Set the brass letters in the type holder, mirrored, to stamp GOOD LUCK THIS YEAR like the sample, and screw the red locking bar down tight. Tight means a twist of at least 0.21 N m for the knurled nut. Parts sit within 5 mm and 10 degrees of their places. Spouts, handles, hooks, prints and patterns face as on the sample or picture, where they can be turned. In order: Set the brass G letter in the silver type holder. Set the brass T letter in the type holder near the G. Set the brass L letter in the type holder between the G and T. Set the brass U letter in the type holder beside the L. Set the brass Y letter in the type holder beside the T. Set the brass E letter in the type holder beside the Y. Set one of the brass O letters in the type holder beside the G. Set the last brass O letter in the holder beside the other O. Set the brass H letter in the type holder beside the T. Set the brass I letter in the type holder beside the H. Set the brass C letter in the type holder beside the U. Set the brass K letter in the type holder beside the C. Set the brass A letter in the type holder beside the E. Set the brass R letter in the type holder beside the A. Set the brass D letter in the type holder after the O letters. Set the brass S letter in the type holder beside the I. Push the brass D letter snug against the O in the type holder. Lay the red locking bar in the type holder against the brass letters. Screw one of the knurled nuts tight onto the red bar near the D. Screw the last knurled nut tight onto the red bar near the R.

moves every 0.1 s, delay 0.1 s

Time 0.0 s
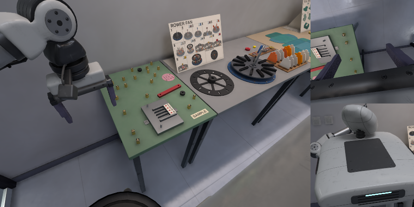C546 R457580315500600501414500449110e409546243

hold
B501501499
B502503497
B504506494
B506509490
B508513487
B510516484
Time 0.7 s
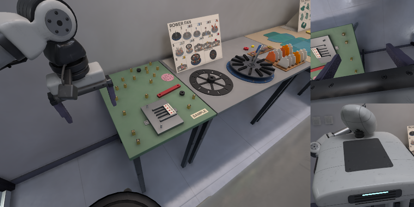C546 R457580315499600501414500449110e408546243

B512518481
B514521478
B516524476
B518526473
B520528470
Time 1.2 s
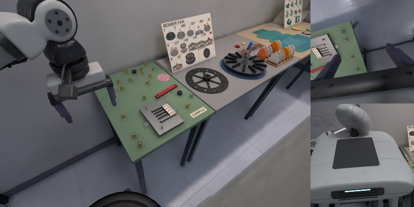C546 R457580315499600501414500449110e408546244

B521531468
B522533466
B524535463
B526537461
B527538460
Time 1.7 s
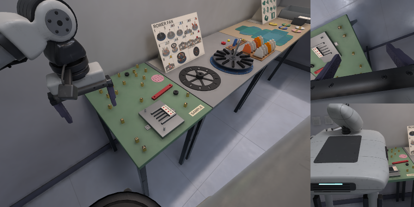C546 R457580316499600501414500449110e407546245

B527539459
B528541457
B529542456
B530543455
B531543454
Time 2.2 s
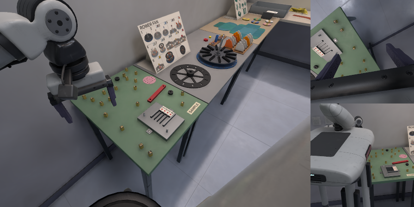C546 R457580315499600501414500449110e407546245

B531544453
B531544453
B531544454
B531544454
B531543454
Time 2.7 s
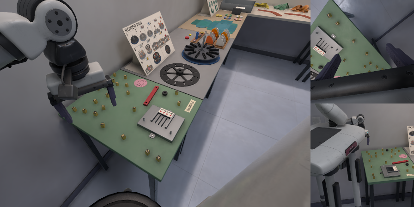C546 R457580315499600501414500449110e407546245

B530543455
B529542456
B528541457
B528540458
B527538459
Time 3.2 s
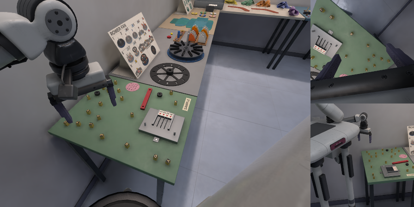C546 R457580315499600501414500449110e407546245

B526537461
B524535463
B523533465
B521531468
B520529470
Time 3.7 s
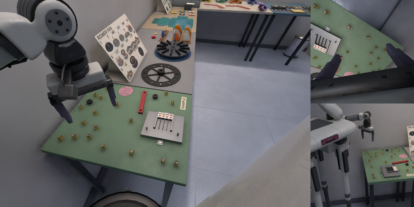C546 R457580315499600501414500449110e408546244

B518527472
B516524475
B514521478
B512519481
B511516483
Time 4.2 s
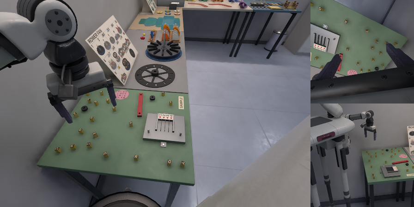C546 R457580315499600501414500449110e408546244

B509513486
B507510490
B504507493
B502504496
hold
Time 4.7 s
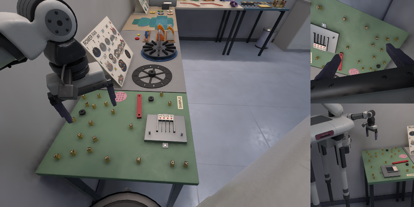C546 R457580315500600501414500449110e409546243

hold
R498500504500498500460
R496500510499496500460
R490501524499490500460
R484503538500484500460
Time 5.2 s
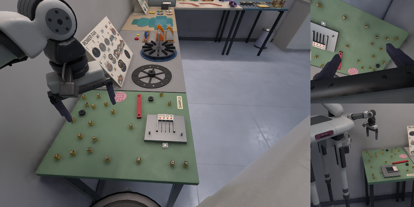C546 R456580319499600500416500445100e410545246

R480512549500479500460
R478522555500477500462
R477532557501476500500
R476538557501476500500e499523542
R476542557501476501500e500529544
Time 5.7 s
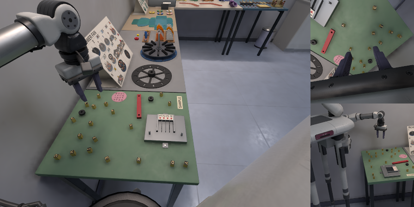C546 R444591346500600499445500417040e411548266

R477544557501476501500e505525543
R477544557501475501500e510521544
R477543557501475501500
R476543558501476501500
R476543557501477501500
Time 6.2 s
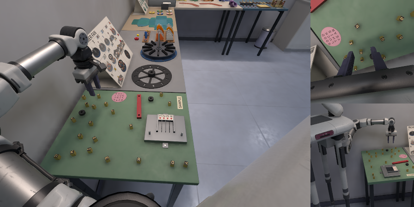C546 R432614377500600499487499401040e418561291

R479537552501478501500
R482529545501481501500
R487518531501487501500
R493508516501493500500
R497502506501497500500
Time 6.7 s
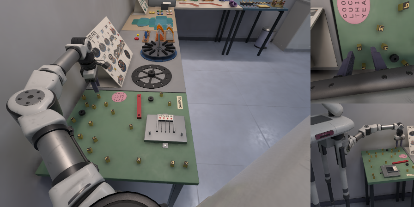C546 R423629399500600499520499402040e431571310

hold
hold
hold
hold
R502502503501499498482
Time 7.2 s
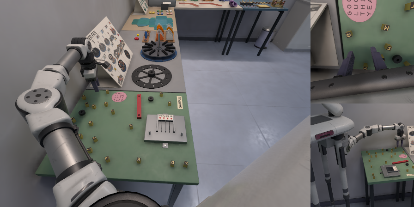C546 R422629400500600500521500402040e431572310

R504504507502498494500
R507506512503497489500
R509507516504497485500
R508505514504497487500
R505503509503498491500
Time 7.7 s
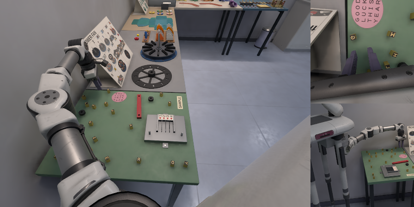C546 R425632405518598505526500403022e436577315

R502500504
hold
R500500500
hold
R500500500500499500500
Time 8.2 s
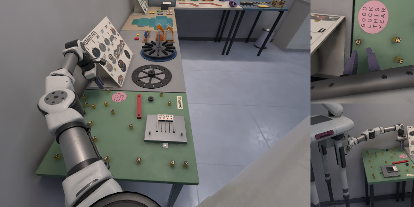C546 R426632407523597507527501404022e437578316

R500500500500496500500
R501500501500491500500
R503500502500478500500
R504500503500464500500
R505500504500454500500
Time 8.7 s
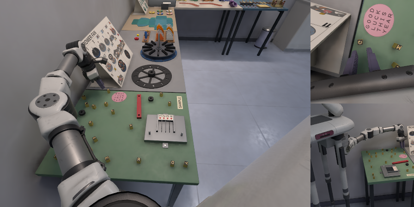C546 R427632408519597514556501417022e431577311

R506500504500448500500
R506501504500446500500
R506500504500446499500
R505500504500450499500
R505500504500457500500
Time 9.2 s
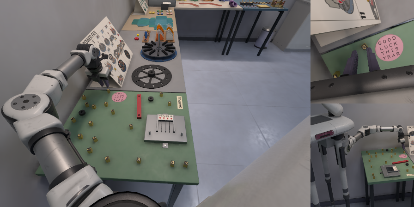C546 R430632410500597524600500499022e427571306

R503500503500471500500
R502500501500485500500
R500500500500494500500
R500500500500498500500
hold
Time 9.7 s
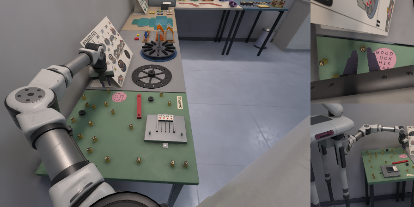C546 R431632411493597523596500528022e429568308

hold
R500503500
R500507500
R500513500
R500517500500499500500
R501520500
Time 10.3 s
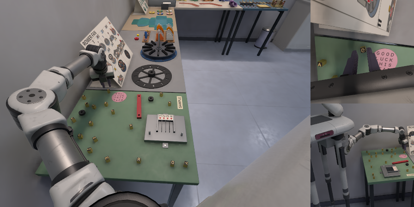C546 R431636411493597523596500528022e429571308

R501519500
R500513500
R499507500
hold
hold
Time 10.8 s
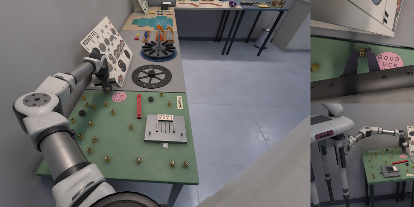C546 R431643411493597523596500529022e429574308

R500500500500500500487
hold
hold
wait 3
R500499500
R500495500
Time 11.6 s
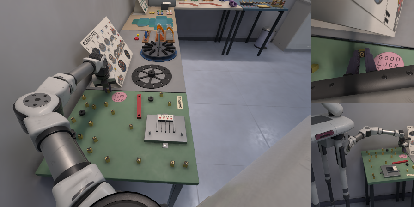C546 R431643411493597523596500529013e429574308

R500491500
R500485499
R500482497
R500486488
R500495479
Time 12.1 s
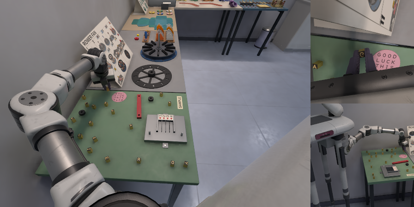C546 R431637410493597523596500529013e427570306

R500505478
R500511481
R500515489
R500516496
R500512500
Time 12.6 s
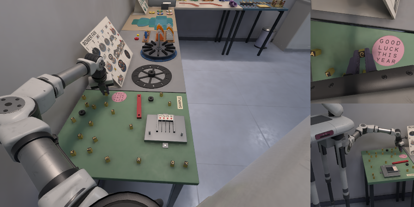C546 R431641401493597523596500529013e421570299

R500506500
hold
hold
hold
R500500500500500500510
hold
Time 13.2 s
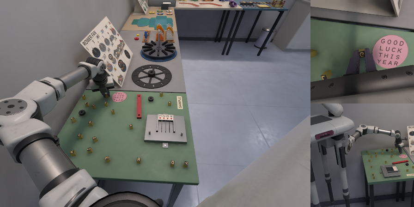C546 R431643401493597523596500529013e421570300

hold
hold
hold
R500495500
R500489500
R499481500
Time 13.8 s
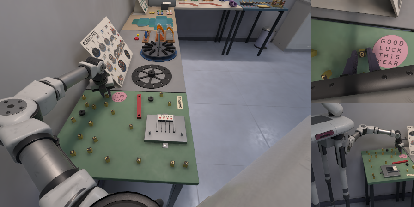C546 R431642401493597523596500529023e421569299

R499475501500498500500
R500479501498490499500
R502488500497481499517
R502496501496469498500
R502499501495459496500
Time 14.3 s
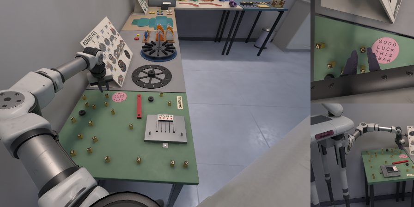C546 R431633401490598519588500548023e425564302

R502500501495455495500
R502500501495454495500
R502501501496453494500
R502502500498453493500
R502504500499457494500
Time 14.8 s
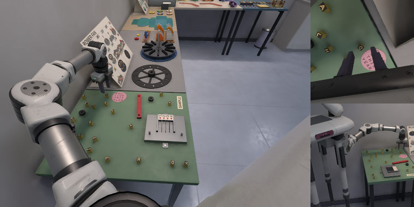C546 R433633401493600502521500598040e433566311

R502505501500463495500
R502504501500475496500
R501502500500487498500
R501501500501495499500
R500500500
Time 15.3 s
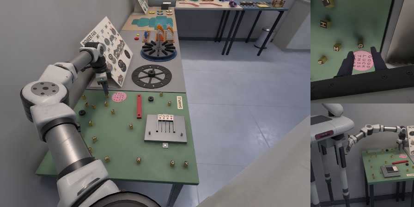C546 R434635402500600500472500596040e434568312

R499500500500500500500
hold
R500500500
R500500500500500500482
R501502499
R501506499
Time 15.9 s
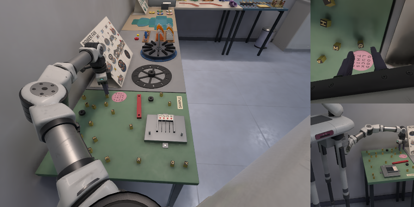C546 R433635402500600500472500596040e433568312

R500511499
R500515500500499500500
R500515500
R500512500
R500507499
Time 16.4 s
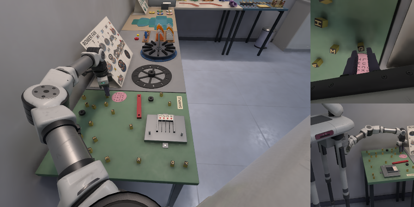C546 R434641401500600500471500596022e433571312

R500503500500500500488
R500501500
R500501500
hold
hold
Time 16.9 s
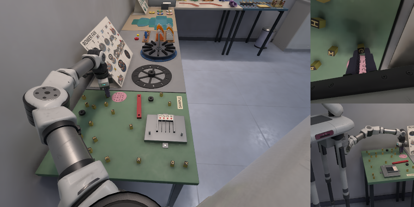C546 R434643401500600500471500596013e433572312

hold
R500500500500500500497
R500500500500500500497
R500500500500500500497
R500500500500500500497
R500498500500500500506
R500493500
R501483500500501500500
R502471498500502500500
R510468492500508500500
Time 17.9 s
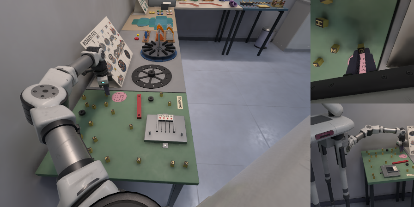C546 R434636401500600500472500596013e433568311

R524475483500517500500
R537485473500527500500
R547493465499536500500
R553498461499540499500
R555500460499541499500
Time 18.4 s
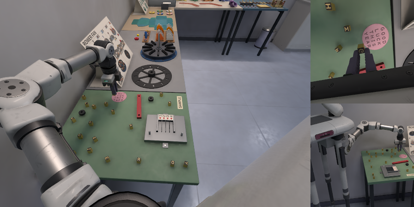C546 R455628386499600500525500597013e426558301

R555501460499542499500
R555500460500542499500
R555500460500542499500
R555500459499542499500
R555501460499542499500
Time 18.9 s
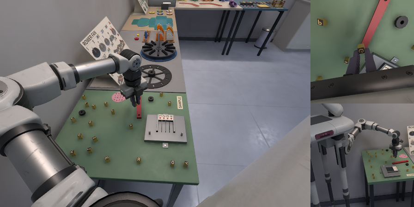C546 R484628364499600501586500551013e425555298

R554502461499541499500
R547503466499535499500
R536504474500527500500
R523505484500517500500
R510503493500508499500
